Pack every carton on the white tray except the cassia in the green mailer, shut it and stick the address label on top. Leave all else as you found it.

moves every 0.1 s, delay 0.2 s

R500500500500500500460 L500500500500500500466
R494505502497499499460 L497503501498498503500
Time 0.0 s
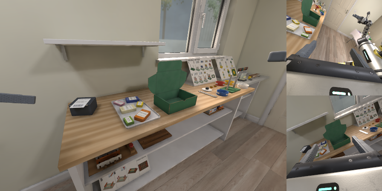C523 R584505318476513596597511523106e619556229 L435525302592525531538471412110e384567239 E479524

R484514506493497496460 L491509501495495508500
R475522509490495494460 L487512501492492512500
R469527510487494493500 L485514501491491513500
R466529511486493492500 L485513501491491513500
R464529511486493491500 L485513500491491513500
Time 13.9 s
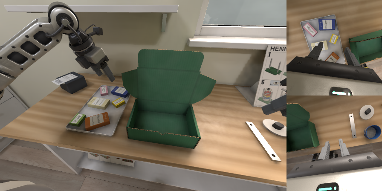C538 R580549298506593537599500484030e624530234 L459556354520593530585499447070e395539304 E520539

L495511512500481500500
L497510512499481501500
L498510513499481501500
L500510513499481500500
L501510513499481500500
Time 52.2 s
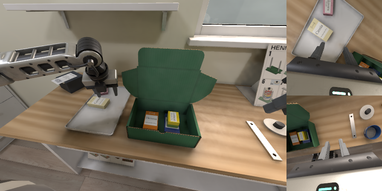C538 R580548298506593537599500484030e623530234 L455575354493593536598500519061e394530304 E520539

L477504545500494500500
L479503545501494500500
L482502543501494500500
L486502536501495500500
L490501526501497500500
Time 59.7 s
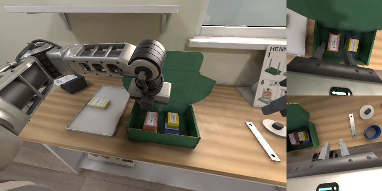C538 R580549298506593537599500484030e624531234 L505565325512593535594500466055e430526324 E520539

L492470503501517500500
L493472502501515500500
L494477501500512500500
L497487501500507500500
hold
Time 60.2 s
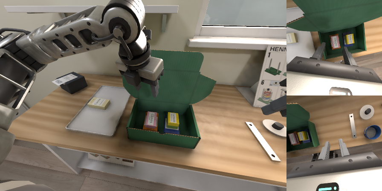C538 R580549298506593537599500484030e624531234 L502550325521593531581500442055e422521321 E520539

hold
L500500500500500500500
L500500500
B499500501
B490500510
B475499524
B463499535
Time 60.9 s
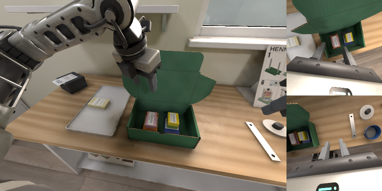C538 R580549298506593537599500484030e623531233 L501549326522593530579500439055e421521320 E520539

L498499498 B460499538
R499500501 B468499531
R500501501 B483500516
R502501501 L502501501
L502501502
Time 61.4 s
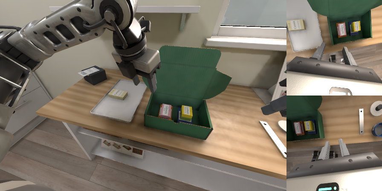C538 R579549298506593537599500484030e624531234 L501548326523593530579500439055e421521321 E520539

hold
hold
hold
R501498511499494499500 L501497511500507501500
R502496522499487498500 L501495522500513503475
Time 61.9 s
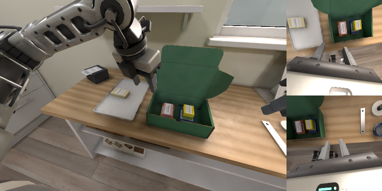C538 R580549298506593537599500484030e624531234 L501548326523593530579500439055e421521321 E520539

R501496527498483498500 L501494528500516503500
R502495528498483498500 L502493528500518503500
R502495528499483498500 L501493528500518504500
R502496527499483497500 L501494528500518504500
R502496526499482497500 L501494527500518503500
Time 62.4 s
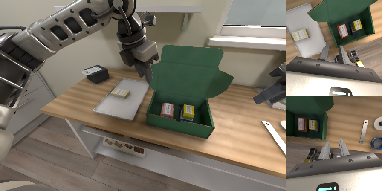C538 R581547311499594535599497510030e620530243 L502545338525594523560504420030e422522321 E520539

R502495525498482498500 L501494526501518503500
R502495524498483498500 L501495525501518503500
R502496523499483497500 L501495524500518503500
R502496522499482497500 L500497522500518504500
R502496521499482498500 L501498519501518504500
